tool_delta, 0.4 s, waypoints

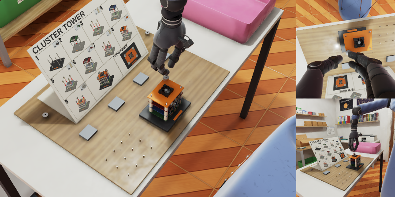R 62 920 872, -4 100 -3, -74 -5 -67, 15, tips 0 -20 178, 15 16 179, -15 20 179. Camera 1088, 0 78 62, 100 0 0

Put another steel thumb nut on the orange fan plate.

R428457515500503446509t500495499i500507499m500504499
